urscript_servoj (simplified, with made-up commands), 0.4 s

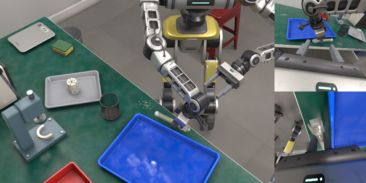R joints 80 -1 -101 39 -95 98 -16, 522 -104 780, -22 -34 -92, 84 -55 0, 20. L joints 45 54 -66 124 -140 24 23, 444 41 904, 54 -77 -34, -82 -57 0, 66. Torso joints 348. Camera 1368 -216 1936, -66 -4 -75, -3 100 -3
right: servoj([1.3919, -0.0089, -1.7654, 0.6855, -1.6529, 1.7073, -0.2772])
right: rq_move(208)
left: servoj([0.7904, 0.9436, -1.1544, 2.1712, -2.4476, 0.4204, 0.4098])
left: rq_move(101)
set_torso([0.348])

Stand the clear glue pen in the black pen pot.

right: servoj([1.5319, 0.3782, -1.6506, 1.2432, -1.6011, 1.6605, -0.1151])
right: rq_move(216)
